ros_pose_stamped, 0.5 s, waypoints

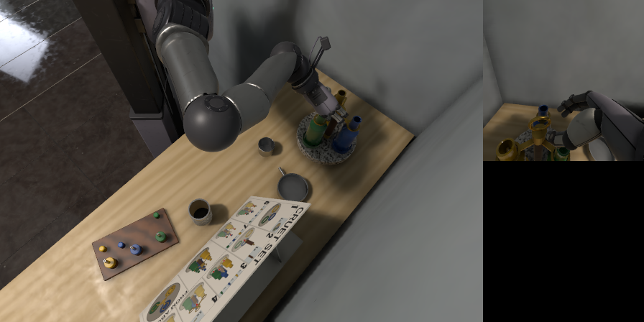R 441 -238 207, 56 24 -80, 39 -92 0, 35, tips 13 15 105, 20 63 105, 6 63 105, -8 34 56. Base. Camera 188 -687 873, 1 42 -91, 100 -2 0
pose: {position: {x: 0.4412, y: -0.2379, z: 0.2069}, orientation: {x: -0.929, y: -0.188, z: -0.312, w: 0.064}}
gripper: {position: 0.0352}
thumb: {thumb_x: 0.0125, thumb_y: 0.0153, thumb_z: 0.1047}
index: {index_x: 0.0202, index_y: 0.0632, index_z: 0.1050}
middle: {middle_x: 0.0058, middle_y: 0.0630, middle_z: 0.1055}
ring: {ring_x: -0.0081, ring_y: 0.0337, ring_z: 0.0561}
base: {forward: 0.0000, left: 0.0000, turn_left: 0.000}

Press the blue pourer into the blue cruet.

pose: {position: {x: 0.4568, y: -0.3073, z: 0.2593}, orientation: {x: -0.949, y: -0.140, z: -0.280, w: 0.043}}
gripper: {position: 0.0371}
thumb: {thumb_x: 0.0125, thumb_y: 0.0143, thumb_z: 0.1047}
index: {index_x: 0.0202, index_y: 0.0642, index_z: 0.1060}
middle: {middle_x: 0.0053, middle_y: 0.0636, middle_z: 0.1054}
ring: {ring_x: -0.0082, ring_y: 0.0336, ring_z: 0.0557}
base: {forward: 0.0001, left: 0.0001, turn_left: 0.000}
